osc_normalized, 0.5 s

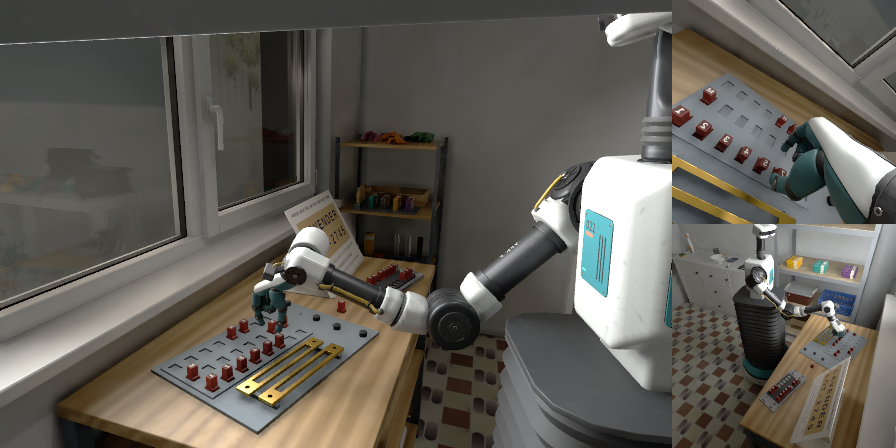R 643 -230 83, -1 1 -100, 89 -45 -1, 22, tips 15 21 124, 15 73 126, 7 44 74, -10 41 66, -22 39 59. Base. Camera 378 619 544, 13 -96 -25, -99 -14 2

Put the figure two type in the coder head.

[0.293, 0.590, -0.032, 0.000, 0.000, 0.000, 0.53, 0.000, 0.000, 0.000, 0.000, 0.000, 0.000, 0.000, 0.000, 0.000, 0.000, 0.000, 0.000, 0.000, 0.000, 0.000, 0.000, 0.000, 0.000]
